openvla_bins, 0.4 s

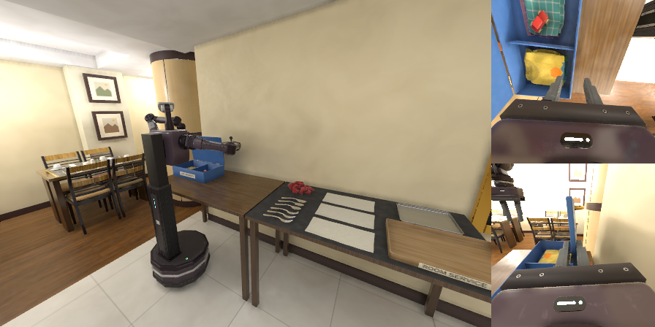R -262 -192 1950, -83 -13 54, 55 -34 77, 12. L -627 -161 1876, 2 96 27, -55 23 -80, 42. Base. Camera 656, -3 -96 -26

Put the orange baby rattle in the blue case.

106 147 98 169 134 101 29 128 128 128 128 128 128 97 128 128 128
